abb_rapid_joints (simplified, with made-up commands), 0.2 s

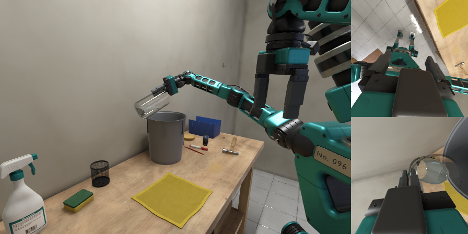R joints -28 109 34 38 -31 63 -156, 504 -684 414, 91 14 -39, -35 -21 -91, 10. L joints 148 5 -92 77 147 -104 78, 282 -41 463, 0 0 -100, 0 -100 0, 94. Torso joints 238. Camera 575 331 545, -18 -95 -25, -98 18 2
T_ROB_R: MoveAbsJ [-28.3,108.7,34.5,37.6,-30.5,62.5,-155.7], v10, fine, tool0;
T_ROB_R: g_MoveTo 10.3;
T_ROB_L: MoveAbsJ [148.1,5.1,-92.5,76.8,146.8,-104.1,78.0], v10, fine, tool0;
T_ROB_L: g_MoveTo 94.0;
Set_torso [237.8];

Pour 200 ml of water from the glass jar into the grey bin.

T_ROB_R: MoveAbsJ [-27.9,105.5,36.2,38.6,-28.2,61.1,-157.4], v80, fine, tool0;
T_ROB_R: g_MoveTo 0.4;
T_ROB_L: MoveAbsJ [148.1,5.3,-92.4,77.1,146.8,-104.0,78.1], v10, fine, tool0;
